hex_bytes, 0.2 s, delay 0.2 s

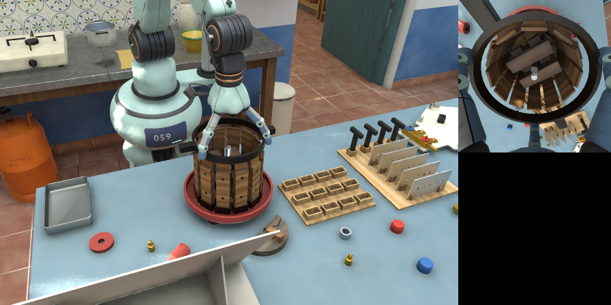R 2 492 729, 0 100 0, 63 0 78, 142, tips 0 -93 139, 82 47 138, -82 47 139. Base. Camera 687, 0 59 81, 100 -1 0

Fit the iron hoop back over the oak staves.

7F180383C7F57E67FF0008008008008008008007E680880D800800800
